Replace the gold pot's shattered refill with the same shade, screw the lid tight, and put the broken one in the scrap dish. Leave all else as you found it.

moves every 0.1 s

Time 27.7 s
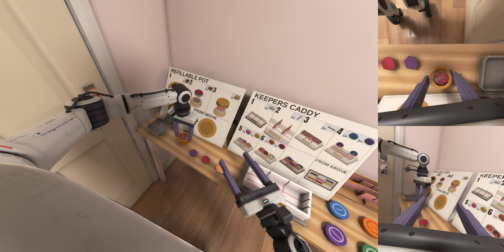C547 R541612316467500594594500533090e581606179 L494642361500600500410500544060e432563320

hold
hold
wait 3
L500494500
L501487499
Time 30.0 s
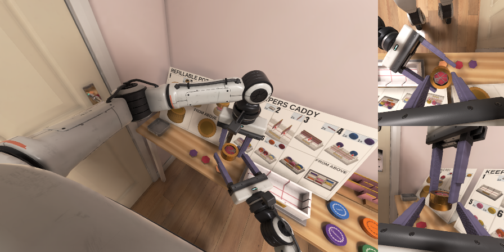C547 R537616325467500594594500533090e577609188 L539610321500600500411500545059e465554321

hold
hold
hold
hold
R500498499500499500478
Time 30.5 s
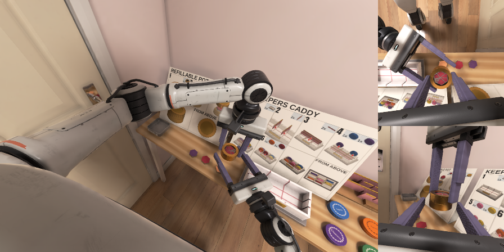C547 R537616325467500594594500533090e577609189 L539610321500600500411500545059e465554321

R500498499500499500460
R500499499500500500460
R500500500500500500460
R500500500500500500481
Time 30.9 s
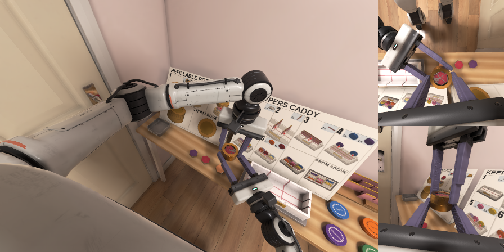C547 R537615325466500594594500534059e578609189 L539610321500600500411500545059e465554321

hold
hold
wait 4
L499500500500489500500
L499500500500476500500
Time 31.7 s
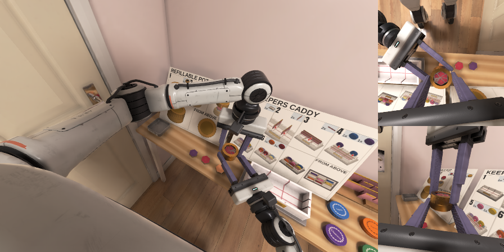C547 R537616325466500594594500534058e578609189 L539610321500600500406500535059e464554321

L500500500499462500500e502503499
L500499500499451500500
L499499500500447500500
L499499500500446500500
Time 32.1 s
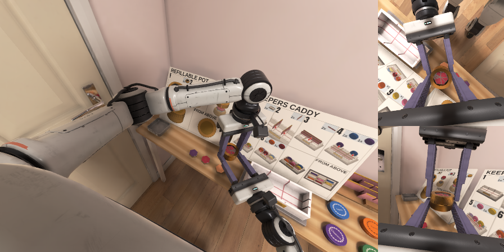C547 R537615325466500594594500534058e579609189 L539610321501600500407501464059e465557320

L499500500500446501500e501496501
L500500500499447501500
L500499500499447500500e499500500
L499499500500446500500
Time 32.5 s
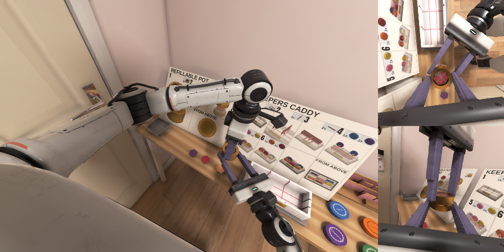C547 R537615325466500594594500534058e579609189 L539610321500600500461500408059e465557320

L499499500500446500500e500497501
L500500500500446500500
L500499500500446500500e501502499
L500499500499447500500e500496501
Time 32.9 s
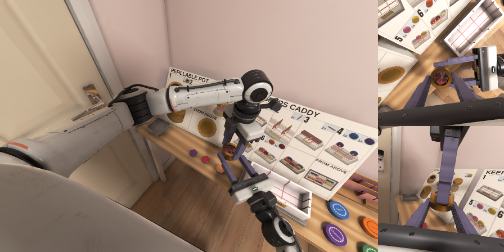C547 R537615325466500594594500534058e578609189 L539610321500600501541500409059e465557320

L499499500499447500500e499495502
L499499500500446500500
L500499500500446500500e501503499
L500499500500446500500e500496501
